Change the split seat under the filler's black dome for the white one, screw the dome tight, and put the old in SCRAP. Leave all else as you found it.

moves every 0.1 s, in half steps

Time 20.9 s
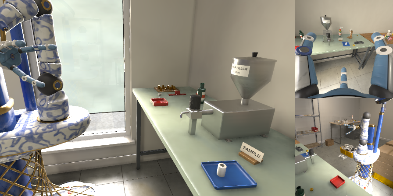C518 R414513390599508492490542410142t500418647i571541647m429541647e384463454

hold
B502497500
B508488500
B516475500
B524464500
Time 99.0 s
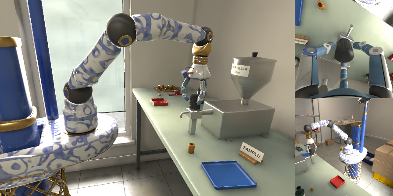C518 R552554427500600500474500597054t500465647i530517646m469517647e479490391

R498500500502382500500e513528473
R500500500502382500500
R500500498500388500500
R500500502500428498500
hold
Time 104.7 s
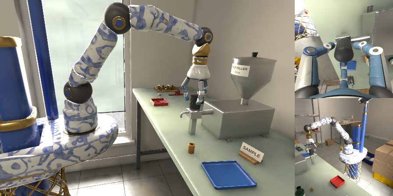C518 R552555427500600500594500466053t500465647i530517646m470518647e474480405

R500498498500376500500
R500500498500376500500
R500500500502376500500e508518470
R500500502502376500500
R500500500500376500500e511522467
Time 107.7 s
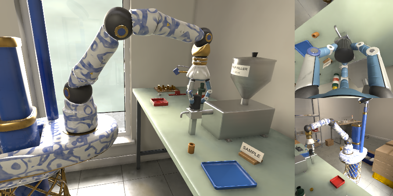C518 R552555427501600500577499564039t500473646i525513646m477517646e476484397

R502498500498618502500
R502496500500618502500m534474475e495486526
R502498500500618500500
R502498498498620500500
R502496498498620500500e495490524
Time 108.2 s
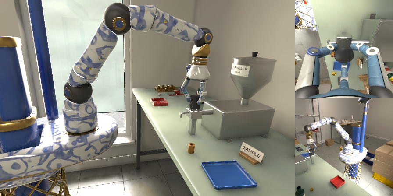C518 R552555427500600500593500464039t500473646i524513646m476516646e474480405

R500496498500620500500
R500498498500614500500i464483476
R500498498500592502500
R500496498500568502500
R500496498500554500500i462485476m533473475
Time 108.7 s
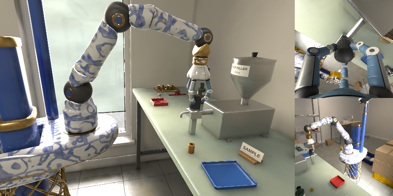C518 R552555427500600500531500405039t500473646i525512646m477517646e474479410

R500498498498550500500
R500498498500552500500i460488476m531470475e499500504
R502498498500550500500i459491476m528467475
R502496498500540500500i458494476m526464474
R500500500500498500500i456497477m524461475
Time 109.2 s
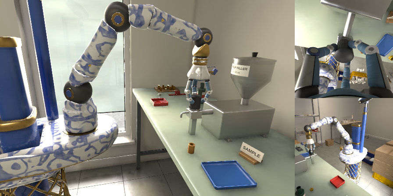C518 R552555427500600500492500400039t500473646i526504645m483523646e473478412

Ri459500478m524459474
Ri459501478m524458474
hold
Rt501531484i460501479m525458473
Rt501528486i462498480m526460474
Rt500513495i481501494m517480490
R494498499t500499500i500499500m500500501
R494496499t500499500i501501500m499500500
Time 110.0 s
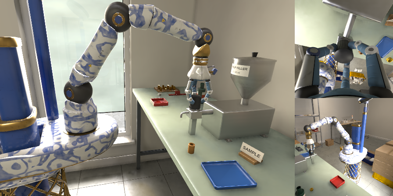C518 R552555427501600500499500400041t500472646i526506646m480523646e473478412

Rt500499500i500501500m498500500
Rt500499500i500502500m497500500
R498496500t500497500i501503500m496501500
R498478498t500492500i505508500m491499500
R498456498i505511500m492497500
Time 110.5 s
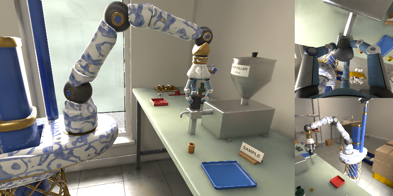C518 R552553427500600500498500400050t500467647i530509646m475524646e473478412

R492436483499496494500i503511500m493496500
R485426460495494487500t500499500i500506500m496497500
R475448430493490479500m498498500
R468490409491488475500
R467532403488486474500m500499500
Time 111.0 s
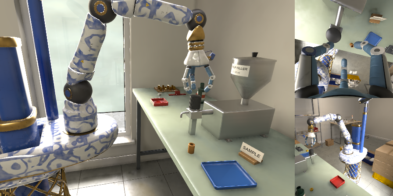C518 R547541414514599496505496400059t500463647i533519646m468519646e458470413

R469558411488486472500m500499500
R472578426487486470500
R476590438485486470500
R481600451484488473500
R486606464487490476500
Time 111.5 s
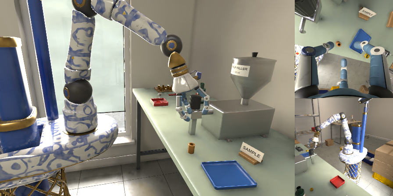C518 R542561395539591488514482403058t500463647i533519646m468519646e446466414

R490596480490492482500
R494578491493494487500
R498548500494496493500
R500522502
R500506502
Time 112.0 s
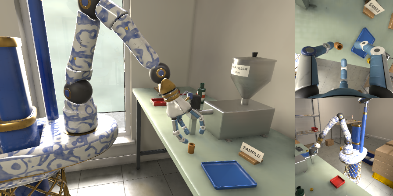C518 R541578392549586486517474405058t500463647i533519646m468519646e452468412

hold
R500500500
hold
Rt500501500
R504518499t500505500i496498500m504498500
R508542498
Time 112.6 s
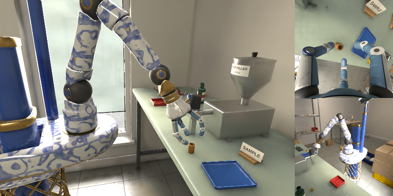C518 R541580392549586486517474405054t500466647i531518646m470518646e453469412

R508556498t500505500i496498500m504498500
R504558499500500498500i496498500m503498500
R500542500t500504499i496497499m505497499
R500522500t500501500i500500501m500499500
Rt500499500i500500501m500500501
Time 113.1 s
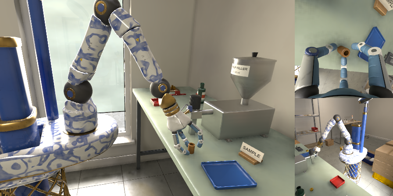C518 R542591392550586486517474405044t500471646i526515646m474515646e464472414

Rt500499501i500500501m499500501
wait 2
Rt500502500i498499500m502499500
Rt500506500i495497500m505497500
Rm505497500
Rt500506500i495497500m505497500
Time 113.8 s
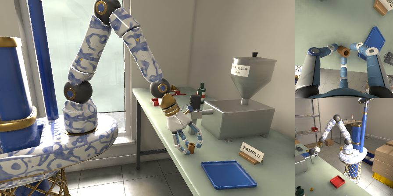C518 R542591392550586486517474405035t500475647i523513647m477513647e464473415

Rt500506500i495497500m505497500
Rt500506500i495497500m505497500
Rt500506500i495497500m505497500
Rt500506500i495497500m506497500
Rt500501499i499499499m503499499
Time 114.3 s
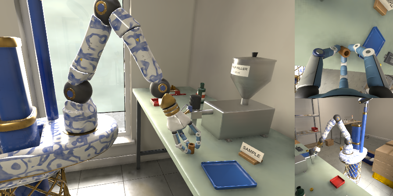C518 R542591392550586486517474405023t500482648i518510648m483510648e464473415

Rt500504498i494497497m505497497
Rt500507496i490494494m509494494
R498480500500498500500i491495496
R498454502500496500500m508495496
R500424508500494498500t500507497
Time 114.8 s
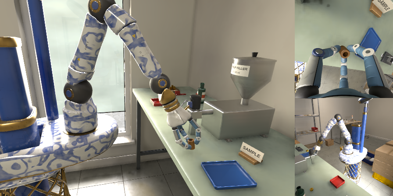C518 R542585392550586486518474405020t500482646i516509646m484509646e460471413

R499404516498490498500e419474483
R496394529496486499500i493496497
R495396542496484499500
R493408561498482500500
R492418575498480500500
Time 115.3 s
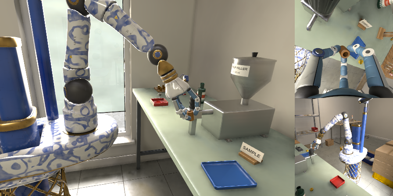C518 R540560403552585489530470409020t500482646i516509646m484509646e440465418

R490428586498480500500m507494496
R488440597498478500500
R487454603498478500500
R486464605498476502500
R486474607501474504500
